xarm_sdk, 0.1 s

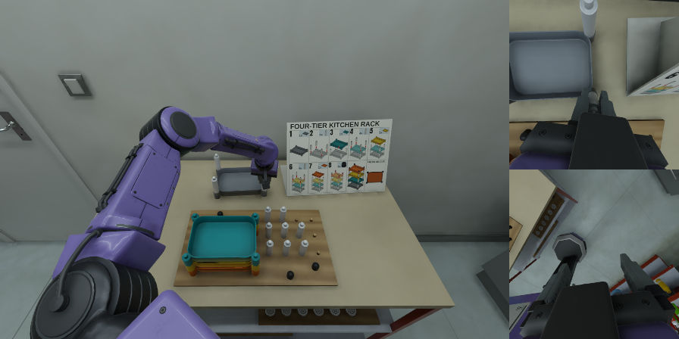R 372 -454 475, 0 0 -100, 0 -100 0, 94. L 634 398 83, 26 13 -96, 47 -88 0, 21. Base. Head 38 44. Camera 115 50 734, 57 44 -69, 61 -79 0
right.set_servo_cartesian([372.4, -453.6, 474.6, -180.0, 0.0, 0.0])
right.set_gripper_position(850)
left.set_servo_cartesian([634.2, 398.1, 83.1, 179.8, -16.9, 28.3])
left.set_gripper_position(191)
base.move(0.0, 0.0, 0.0)
head.move(37.6, 43.6)

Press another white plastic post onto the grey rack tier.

right.set_servo_cartesian([372.5, -453.6, 474.5, -180.0, 0.0, 0.0])
left.set_servo_cartesian([634.4, 398.0, 82.5, 180.2, -16.7, 28.2])
left.set_gripper_position(344)
base.move(-0.2, 0.0, 0.0)
head.move(37.5, 43.6)
